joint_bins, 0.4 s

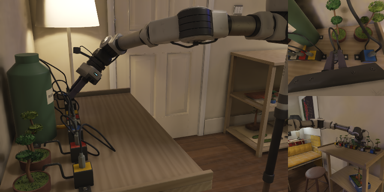R joints -33 94 106 79 -49 -70 -92, 966 30 73, 60 38 -70, 54 -84 0, 12. Torso joints 628. Base. Camera 669 924 361, 4 -95 -31, -100 -4 0

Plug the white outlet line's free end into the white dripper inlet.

129 126 129 126 130 129 128 1 128 128 128 128
